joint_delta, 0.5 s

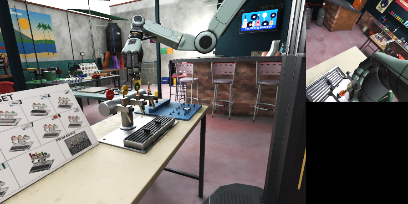R joints -6 27 86 39 -108 -74, 598 175 1070, 0 0 -100, -8 100 0, 23, tips 20 33 148, 31 76 150, 8 75 150, -14 52 67. Torso joints 824. Base. Camera 261 948 1149, 31 -92 -25, -95 -31 -4

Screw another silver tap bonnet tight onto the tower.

R503487447498549458485t500512497i499495499m500493498r500499500 B500500500
